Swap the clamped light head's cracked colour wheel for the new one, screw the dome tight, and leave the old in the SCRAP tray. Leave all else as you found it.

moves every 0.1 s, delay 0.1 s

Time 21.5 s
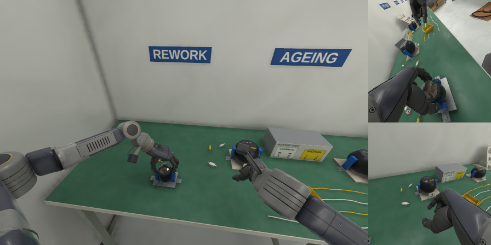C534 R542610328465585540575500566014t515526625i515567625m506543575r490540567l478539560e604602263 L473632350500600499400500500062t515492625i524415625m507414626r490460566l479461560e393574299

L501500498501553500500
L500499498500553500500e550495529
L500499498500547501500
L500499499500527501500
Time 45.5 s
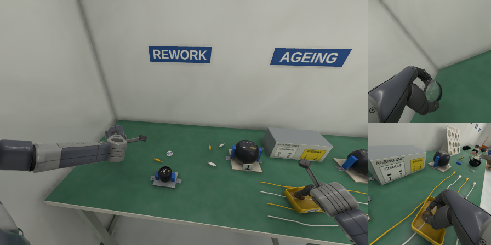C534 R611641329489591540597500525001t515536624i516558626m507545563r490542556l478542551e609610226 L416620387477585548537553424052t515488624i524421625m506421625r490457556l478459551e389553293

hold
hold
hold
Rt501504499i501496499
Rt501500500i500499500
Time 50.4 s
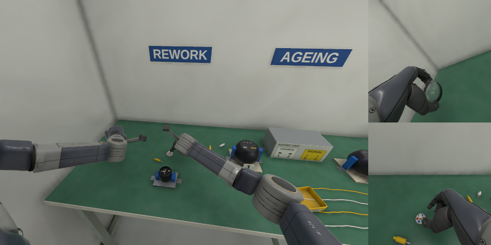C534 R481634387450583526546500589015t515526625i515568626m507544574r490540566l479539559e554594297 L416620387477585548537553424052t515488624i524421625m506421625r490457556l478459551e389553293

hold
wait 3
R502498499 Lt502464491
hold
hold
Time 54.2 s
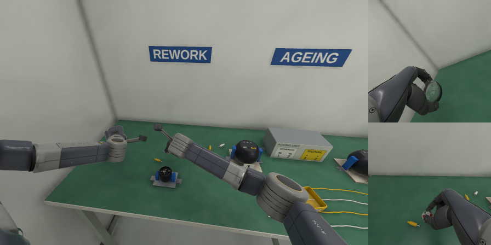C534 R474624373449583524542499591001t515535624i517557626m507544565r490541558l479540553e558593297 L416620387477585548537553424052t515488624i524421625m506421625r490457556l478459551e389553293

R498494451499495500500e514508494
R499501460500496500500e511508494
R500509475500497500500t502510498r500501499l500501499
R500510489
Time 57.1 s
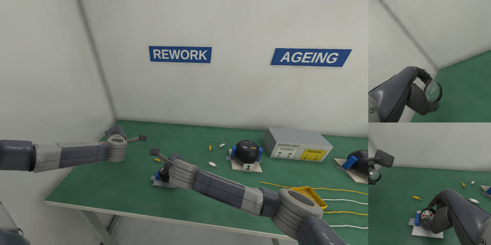C534 R474629350447583520535500594014t516526624i516567625m507544567r490541561l479540554e565602292 L416620387477585548537553424052t515488624i524421625m506421625r490457556l478459551e389553293

R503489498m500500502r500500502l501499504 L508499495498496499500
R508480496m500500502r500500502l500500502e506490503 L516498490496491498500
R520472493500502500500m499500502e514488502 L524498486495487497500
R531469489500505500500l500500501e520490499 L527498484494485497500
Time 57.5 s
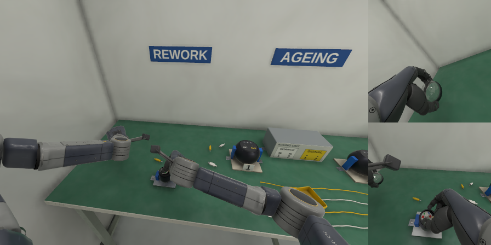C534 R475625349447583520535500594015t515526624i515567625m507543572r490540565l479539559e567600293 L420620385476587544543550425052t515488624i524421625m506421625r490457556l478459551e391553296

R540477485499507499500e524497493 L528499483494484496500
R546486484499509499500m500500501e527502487 L528498483494484495500
R549493483500511499500e529505484 L527498483494484495500
R549494483500511499500e529505482 L527499483494484495500
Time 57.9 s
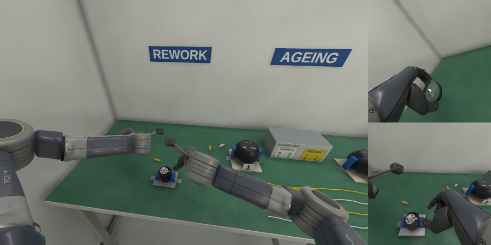C534 R491615344450583524544500590015t515526624i515568625m506543574r490540566l479539560e577598290 L431620377473591530562540433052t515488624i524421625m506421625r490457556l478459551e401554304

R549494483499511499500e528503481 L527499483495484494500
R550493483499511499500e528503478 L526498483495484494500
R549494483499511499500e527505476 L526499483496484494500e526504513
R549494483499511499500e525504475 L526499483496484494500e528496511
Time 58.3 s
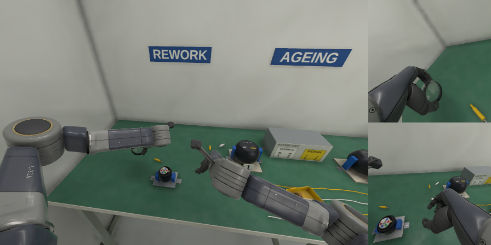C534 R513612338456584532558500581015t515526624i515568625m506543574r490540566l479539560e589600281 L442620370476596516580529448052t515488624i524421625m506421625r490457556l478459551e411558311

R549494483499511499500e525503473 L526498483497484494500e529489510
R547494484499510499500e524502471 L526498483497485493500e528487506
R540495486499509500500e519502474 L525499483497485493500e526487505
R531496489500507500500e514502479 L525499483498484493500e525488505
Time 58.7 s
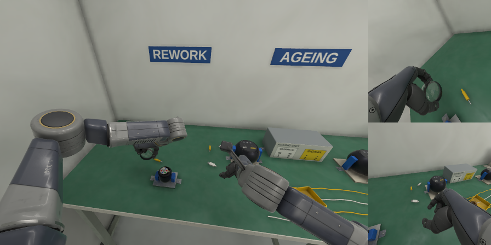C534 R534610331462584538571500571015t515526624i515568625m506543574r490540566l479539560e600602269 L454620362482598506593519467052t515488624i524421625m506421625r490457556l478459551e422554315

R516498494500504499500 L525499483499484493500e522488502
R504499498 L524499483499484492500e520488501
L523500484499485492500e518489500
L521502485499487493500e516492500
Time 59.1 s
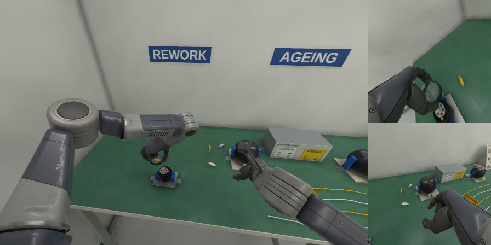C534 R543609328465585540575500566015t515526624i515568625m506543574r490540566l479539560e604602263 L465619355492600501599508491052t515488624i524421625m506421625r490457556l478459551e432548317

L515506489499491495500e512497501
R500499499 L508509493500494497500e508502502
L503507496
hold
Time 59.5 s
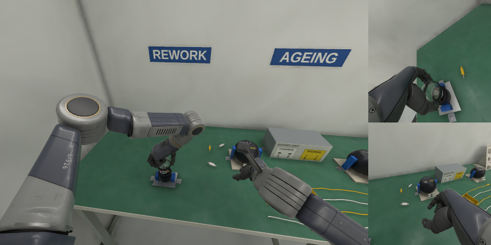C534 R543609328465585540575500566015t515526624i515568625m506543574r490540566l479539560e604602263 L473622350500600500600500506052t515488624i524421625m506421625r490457556l478459551e437546317

L499500499
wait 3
R499500499
R498500499 L498500500
R498500499
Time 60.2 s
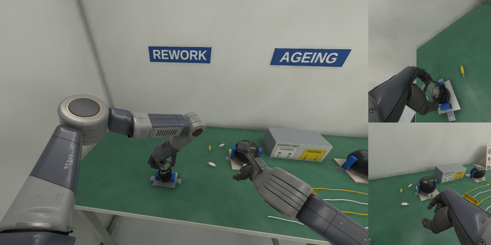C534 R543609328465585540575500566015t515526624i515568625m506543574r490540566l479539560e604602263 L473623350500600500600500506052t515488624i524421625m506421625r490457556l478459551e437547317

hold
hold
L500510498
L500520498
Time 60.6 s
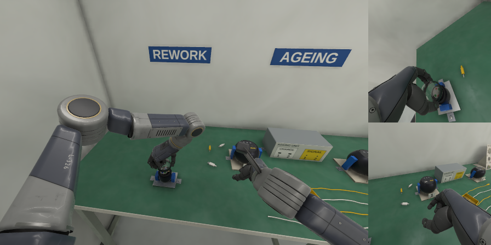C534 R542609328465585540575500566015t515526624i515568625m506543574r490540566l479539560e604602264 L473624350500600500600500506052t515488624i524421625m506421625r490457556l478459551e437547317

L500519498
L500513499500504500500
L499506499500522500500e495494498
L500501499500541500500e486483494
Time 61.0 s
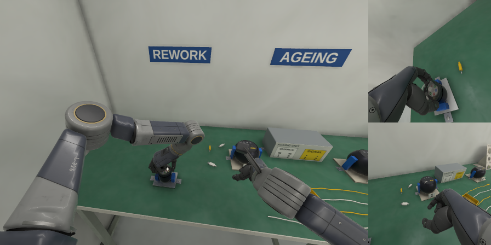C534 R542609328465585540575500566015t515526624i515568625m506543574r490540566l479539560e604602263 L473631350500600500600500500052t515487624i524421625m506421625r490457556l478459551e438551318

L500501499500550500500
L500501499500552500500e473483490
L500501499500552500500
L500501498500552499500e457496485
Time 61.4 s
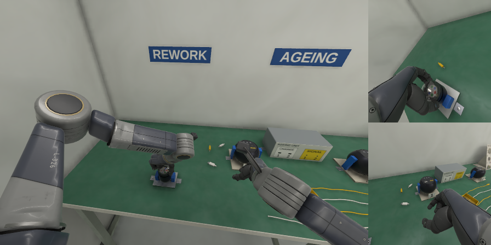C534 R542609328465585540575500566015t515526624i515568625m506543574r490540566l479539560e604602264 L473631350500600500574500432052t515487624i524421625m506421625r490457556l478459551e429543315

L500501498500552499500e448507482
L500501498499552500500e444518479
L500501498500550500500e445526476
L500501498500548499500e453523474
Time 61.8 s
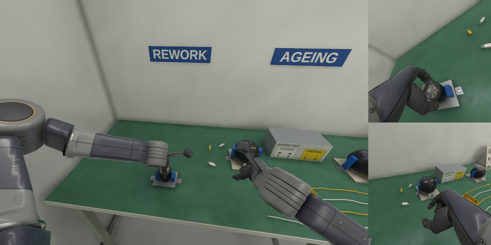C534 R542609328465585540575500566015t515526624i515568625m506543574r490540566l479539560e604602264 L473631350499600499505499400052t515487624i524421625m506421625r490457556l478459551e408545307

L499501497500542499500e466519477
L499501497500535500500e477513483
L500502498499532500500
L499502498499530500500t502465491
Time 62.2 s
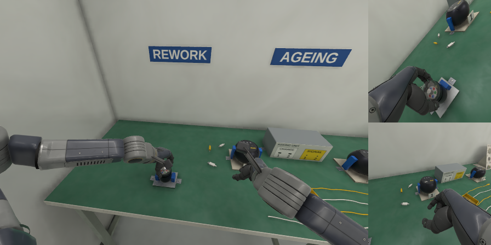C534 R542609328465585540575500566015t515526624i515568625m506543574r490540566l479539560e604602264 L473631350499600500448500415051t515487624i524421626m506421626r490457556l478459551e393552297

L499501498500528500500
L499501498500528500500e493520497
L499501498499528500500
L499501498499532500500e500536504
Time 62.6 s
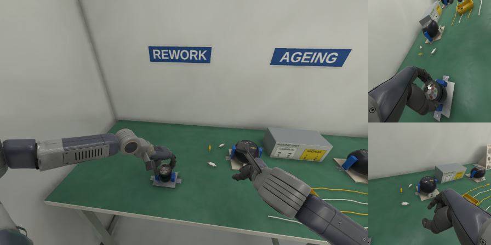C534 R542609328465585540575500566015t515526624i515568625m506543574r490540566l479539560e604602264 L473631350499600501417500445051t515487624i524421626m506421626r490457556l478459551e389556295

L499501498499537500500
L499502498499541500500e514531514
L499502498499546500500
L499502498499550500500e534515528
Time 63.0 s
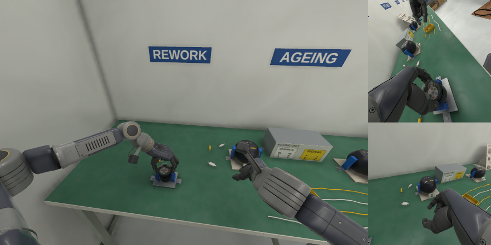C534 R542609328465585540575500566015t515526624i515568625m506543574r490540566l479539560e604602264 L473631350500600501400500498051t515487624i524421626m506421626r490457556l478459551e391570298

L499502498499552501500
L499501498499552501500e548501531
L499502498499552501500
L500501498499548501500e549495522
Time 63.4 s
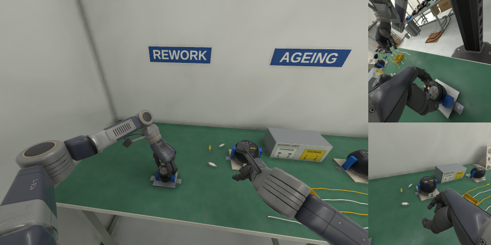C534 R542610328465585540575500566015t515526624i515568625m506543574r490540566l479539560e604602264 L473632350500600501427500569051t514487624i524421625m506421626r490457556l478459551e407574310

L500501498499529501500
hold
hold
L499501498500500500500
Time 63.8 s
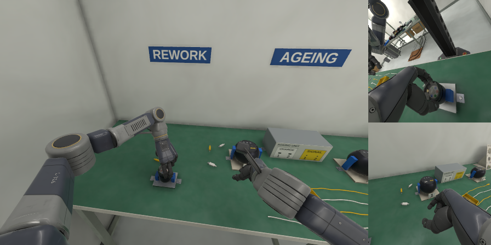C534 R542609328465585540575500566015t515526624i515568625m506543574r490540566l479539560e604602264 L473632350500600500456500590051t515488624i524421625m506421625r490457556l478459551e420573316

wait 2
Lt501474495i499512498m500513497
Lt500492500i500504500m500504500
Lt500501500i500499500m500499500
Lt500502500i500497500m500498500
Lt500502500i499496500m500496500
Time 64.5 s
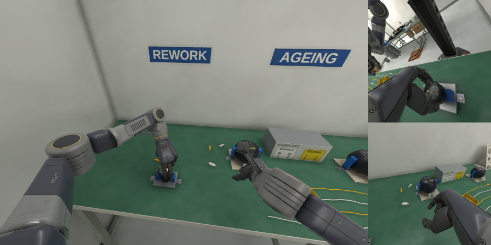C534 R542609328465585540575500566015t515526624i515568625m506543574r490540566l479539560e604602264 L473632350501600500456500590055t515490624i524420626m506420626r490457556l478459551e420573316

Lt500504500i500496500m500496500
Li500497500m500495500r500501502l501502503
Lt500501500i500498500m500498500r500502506l500502505
Lt500499500r500502504l500501504
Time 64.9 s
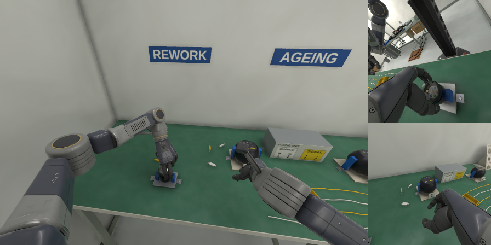C534 R542609328465585540575500566015t515526624i515568625m506543574r490540566l479539560e604602263 L473632350500600500456500590063t515494624i524416626m506415626r490458557l479460552e420573315

Lt500498500r500501506l500500502
Lr500501505l500499503e503509501
Le502514499
L500500499500484500500r500500502
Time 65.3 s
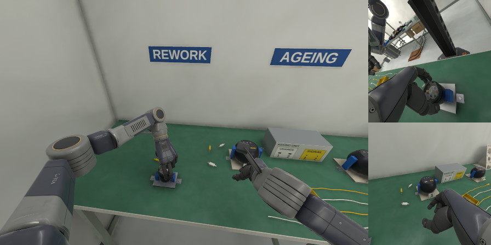C534 R542609328465585540575500566015t515526624i515568625m506543574r490540566l479539560e604602264 L473632350500600500456500590062t515492624i524415626m506415626r490460564l478460557e420574315

L499500499500463501500r500500501l500500501
L498499499500451500500e456512477
L499499499501448500500
L500499499500448500500l501500501e458505470
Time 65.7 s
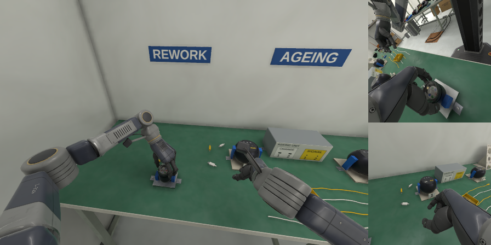C534 R542609328465585540575500566015t515526624i515568625m506543574r490540566l479539560e604602264 L473632350499600500415499553062t515492624i524415626m506415626r490460566l478460558e408580309

L500499499500448499500l501501502
L500499499500451499500l501501501
L500499499500455499500e477487480
L500499499500458500500
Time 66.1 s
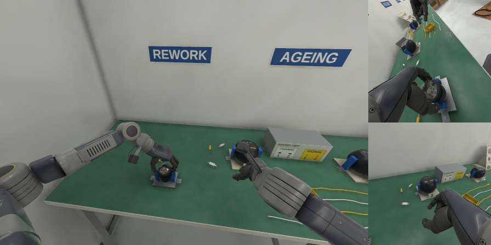C534 R542609328465585540575500566015t515526624i515568625m506543574r490540566l479539560e604602264 L473632350500600500402500480062t515492624i524415626m506415626r490460566l479461559e392581297

L501499499500462500500
L501499499500464500500e497488498
L500500499500465500500
L500500499500464500500
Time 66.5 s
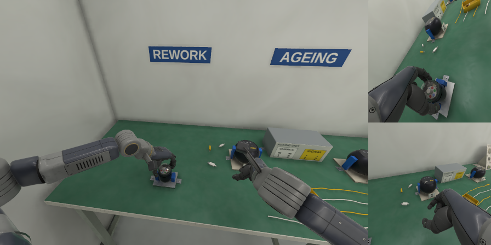C534 R542609328465585540575500566015t515526624i515568625m506543574r490540566l479539560e604602264 L473632350500600499428499430062t515492624i524415626m506415626r490460566l479461559e387573293

L500499499500463500500
L500499500501459500500
L500499500501453500500e526508525
L500499500500449500500
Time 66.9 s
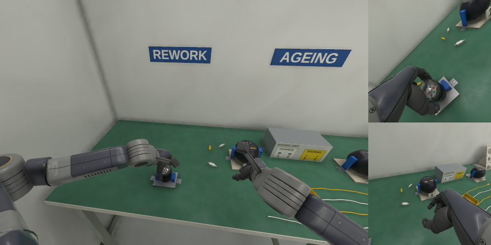C534 R542609328465585540575500566015t515526624i515568625m506543574r490540566l479539560e604602264 L473632350500600500479500402062t515492624i524415626m506415626r490460566l479461559e391574297

L501499500500448500500e546507533
L501499500500447501500
L500500499500447501500e548502526
L500500498499448501500e547484523
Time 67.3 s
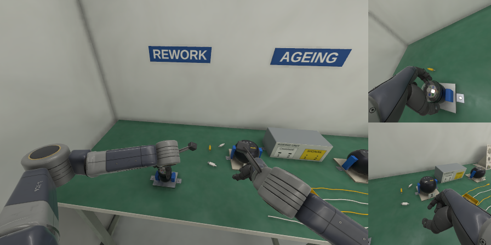C534 R542609328465585540575500566015t515526624i515568625m506543574r490540566l479539560e604602264 L473631350501600500554500416062t515492624i524415626m506415626r490460566l479461559e408577310

L500499499499448501500e544470519
L500499499500447500500e542467515
L499499499500447500500e539468509
L500498499500458500500e530477505
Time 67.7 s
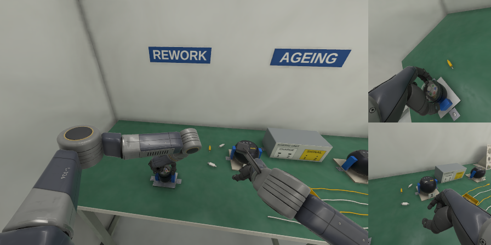C534 R542609328465585540575500566015t515526624i515568625m506543574r490540566l479539560e604602264 L473632350500600500598500480062t515492624i524415626m506415626r490460566l479461559e427568318

L500497500500479500500
L499499499500494500500
hold
hold
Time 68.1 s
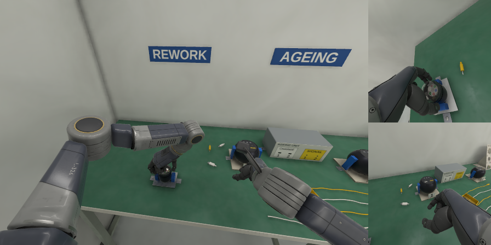C534 R542609328465585540575500566015t515526624i515568625m506543574r490540566l479539560e604602264 L473631350500600500600500509062t515492624i524415626m506415626r490460566l479461559e434561319

Lt500495500i500505500m500505500
hold
Lt500495500m500505500
Lt500501500i500499500m500506500
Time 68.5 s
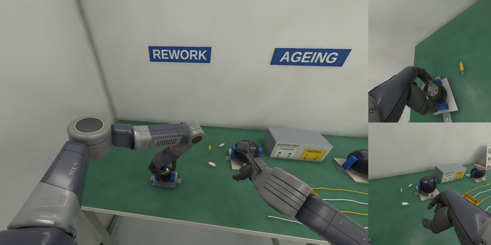C534 R542609328465585540575500566015t515526624i515568625m506543574r490540566l479539560e604602264 L473631350500600500600500509056t515490624i524418626m506420626r490460566l479461559e434562319

Lt501489499i500505499m500505498r500500499
Lt502475496i499512498m500511497r500500497l500500498
Lt503464491i499517497m500516495
Lt503465492r500500497l501500497
L500499499500510500500t503464491i498518497m500518495r500500497e501487499
L499499500500530500500r500500497l501499498e493474496
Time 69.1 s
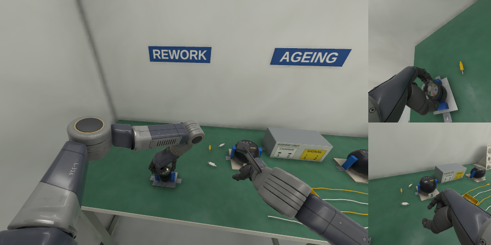C534 R542609328465585540575500566015t515526624i515568625m506543574r490540566l479539560e604602264 L473631350500600500600500507052t515487624i525420625m506420625r490460562l479461557e434562319

L499499500500546500500r500500497l500500498
L499499499500551500500e475482492
L499500500500552500500r500499497l500500498
L499500500500552500500
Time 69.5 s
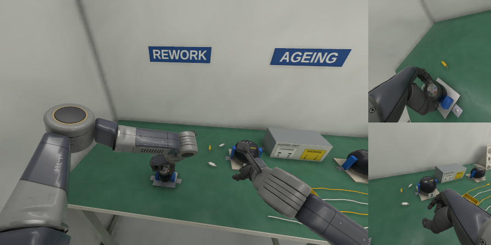C534 R542609328465585540575500566015t515526624i515568625m506543574r490540566l479539560e604602264 L473632350500600500582500443051t515487624i524420625m506421625r490460559l479461554e427552317

L500499499500551500500
L500499499500551500500r499499498l500499498e458490478
L500500499500551499500
L500500499500549499500e453511473
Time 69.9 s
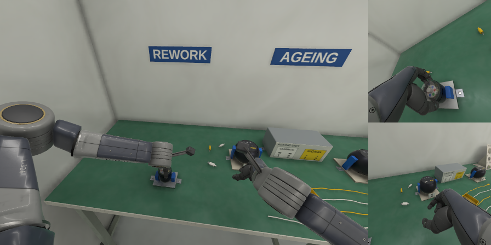C534 R542609328465585540575500566015t515526624i515568625m506543574r490540566l479539560e604602264 L473631350499600500518500402051t515487624i524420625m506421625r490459557l479460552e411547309

L500500499500545500500r500498499l500499499e460518476
L500500498500539500500e471515480
L500500498500533499500
L500500498499530499500
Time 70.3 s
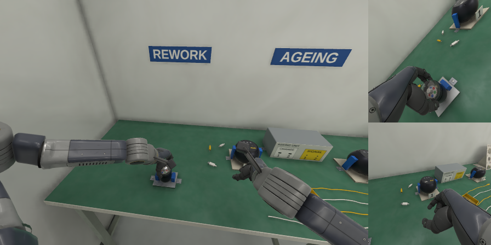C534 R542609328465585540575500566015t515526624i515568625m506543574r490540566l479539560e604602264 L473632350499600500455500411051t515486624i524420625m506420625r490457556l478458551e394551298

L500500498499529500500
L500500498499528500500
L500500498499528499500e491525497
L500500498499529499500
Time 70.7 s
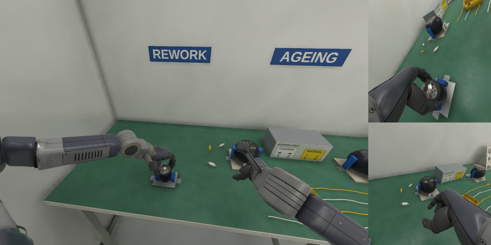C534 R542609328465585540575500566015t515526624i515568625m506543574r490540566l479539560e604602264 L473631350499600500421500438051t515486624i524420625m506420625r490457556l478458551e390553295

L500500498499533500500
L500500498499538500500e508537510
L500500498499543500500
L500500498498548500500e528521524
